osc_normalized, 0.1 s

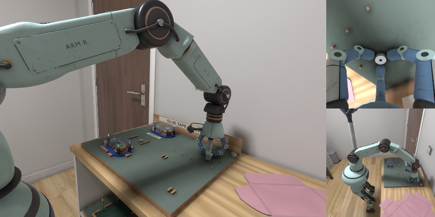R 613 -129 21, -1 1 -100, 94 35 0, 28, tips 0 -22 132, 19 11 132, -20 11 131. Base. Camera 15 -418 357, 72 66 -23, 68 -73 4

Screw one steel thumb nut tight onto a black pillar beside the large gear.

[0.000, 0.002, -0.004, 0.000, 0.000, 0.000, 0.59, 0.000, -0.007, 0.006, 0.008, 0.008, 0.007, -0.009, 0.004, 0.008, 0.000, 0.000, 0.000]
